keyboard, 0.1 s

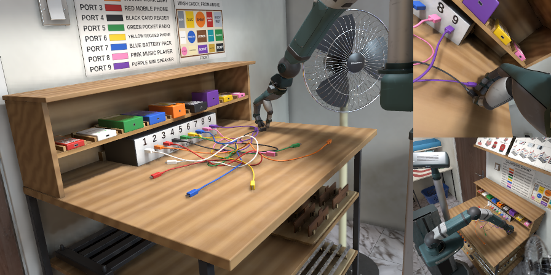R 189 309 1333, 0 100 0, -61 0 79, 15, tips 15 32 124, 24 62 126, 7 62 126. Base. Camera 1117, -2 25 97, 100 8 0

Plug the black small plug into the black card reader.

> a1 f3 s1
